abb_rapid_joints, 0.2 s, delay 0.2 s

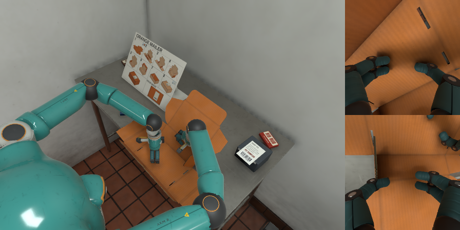R joints 94 43 -74 80 90 -68 -40, 583 -48 86, 17 26 -95, -13 96 24, 48, tips 0 -33 130, 12 32 131, -12 32 130. L joints 94 41 -86 91 88 -74 -62, 479 61 2, 0 -1 -100, 67 74 -1, 48, tips 0 32 129, 12 -32 131, -12 -34 131. Torso joints 462. Base. Camera 115 -438 972, 46 49 -74, 74 -67 2
T_ROB_R: MoveAbsJ [94.2,43.4,-74.1,79.7,90.1,-68.2,-40.1], vmax, fine, tool0;
T_ROB_R: g_MoveTo 48.2;
T_ROB_R: Set_thumb [0.0,-33.3,129.9];
T_ROB_R: Set_index [11.5,31.9,130.7];
T_ROB_R: Set_middle [-11.5,32.0,130.5];
T_ROB_L: MoveAbsJ [94.2,40.6,-85.9,91.0,88.1,-74.3,-62.0], vmax, fine, tool0;
T_ROB_L: g_MoveTo 47.5;
T_ROB_L: Set_thumb [0.0,32.0,129.5];
T_ROB_L: Set_index [11.5,-31.6,130.6];
T_ROB_L: Set_middle [-11.5,-33.6,130.7];
Set_torso [462.4];
Set_base [0.0,0.0,0.0];

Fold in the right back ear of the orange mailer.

T_ROB_R: MoveAbsJ [94.3,41.2,-70.7,67.3,94.9,-70.5,-51.2], vmax, fine, tool0;
T_ROB_R: g_MoveTo 48.7;
T_ROB_R: Set_thumb [0.0,-33.4,130.4];
T_ROB_R: Set_index [11.5,32.3,131.5];
T_ROB_R: Set_middle [-11.5,32.5,130.4];
T_ROB_L: MoveAbsJ [93.7,40.0,-86.7,90.3,87.0,-73.9,-61.6], vmax, fine, tool0;
T_ROB_L: g_MoveTo 52.8;
T_ROB_L: Set_thumb [0.0,35.0,131.6];
T_ROB_L: Set_index [11.5,-34.1,134.4];
T_ROB_L: Set_middle [-11.5,-33.0,132.8];
Set_base [0.0,-0.1,0.0];
